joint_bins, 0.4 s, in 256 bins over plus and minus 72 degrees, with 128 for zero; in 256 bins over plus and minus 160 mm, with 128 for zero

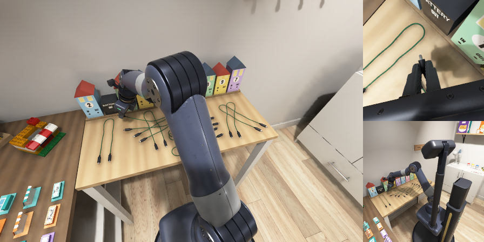R joints -19 41 71 22 51 -53, 595 249 70, 21 37 -91, 87 -49 0, 11. Torso joints 326. Base. Head -16 48. Camera 17 131 600, 64 -19 -74, -28 -96 0

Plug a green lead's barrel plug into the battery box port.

113 131 121 87 120 227 0 128 128 128 128 128 128
